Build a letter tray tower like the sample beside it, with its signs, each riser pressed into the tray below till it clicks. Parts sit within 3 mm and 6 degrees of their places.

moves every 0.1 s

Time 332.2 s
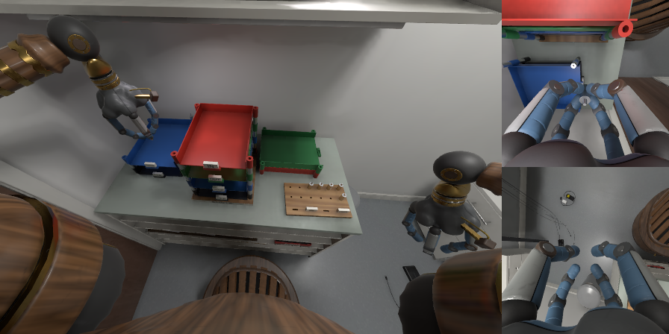C554 R647644280527587458440549563038t500471679i529500679m500529679r471500679e672537226 L405605363505600503566499425013t500516677i516500678m500483677r484500678e337553282 E505554

L455527513
L456528512501500502500
L457529512
L457530511500499502500
L457530511
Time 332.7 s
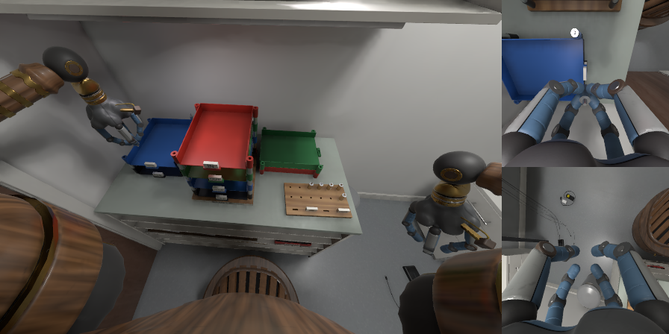C554 R647644280527587458440549563038t500471679i529500679m500529679r471500679e672537227 L380622370503600503566500425013t500516677i516500678m500483677r484500678e335563274 E505554

L457531511500500501500
L457531511499500501500
L458530511
L458530512500500502500
L459528513500500502500
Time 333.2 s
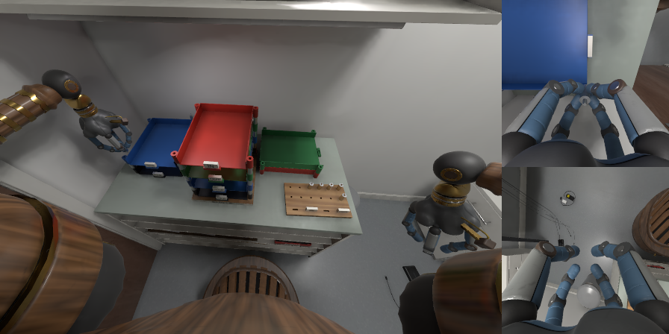C554 R647644280527587458440549563038t500471679i529500679m500529679r471500679e672537227 L356639376502600501566499425013t500516677i516500678m500483677r484500678e334570273 E505554

L463525512499500502500
L472519510i469502479r531501479
L481512507
L491505503e502508505
Le501505502
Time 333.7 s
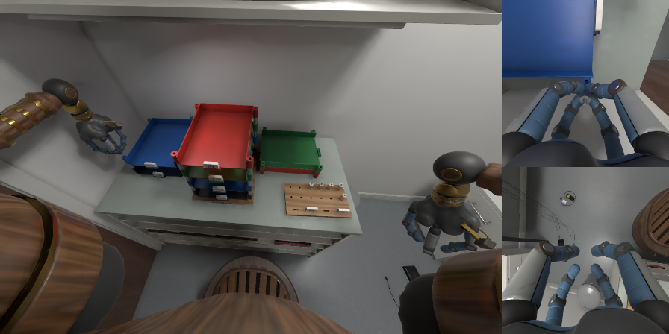C554 R647644280527587458440549563038t500471679i529500679m500529679r471500679e672537226 L344647380501600500566499425013t500516677i516500678m500483677r484501678e336575276 E505554

hold
hold
hold
hold
L502499500
hold
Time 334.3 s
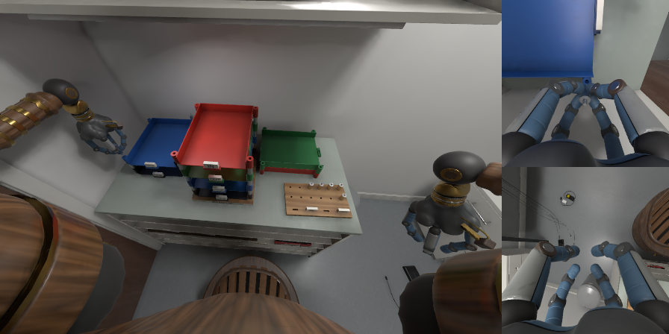C554 R647644280527587458440549563038t500471679i529500679m500529679r471500679e672537226 L344646381501600500566500425013t500516677i516500678m500483677r484501678e336575276 E505554

L502499499
hold
hold
hold
L500500497500499500500
L501502495
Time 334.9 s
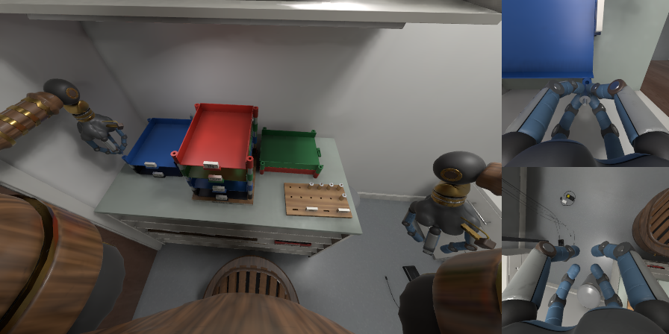C554 R647644280527587458440549563038t500471679i529500679m500529679r471500679e672537226 L344647380501600500566500425013t500516677i516500678m500483677r484501678e336575276 E505554

L501506496
L500510498
L500511499
L500511500
L500513500
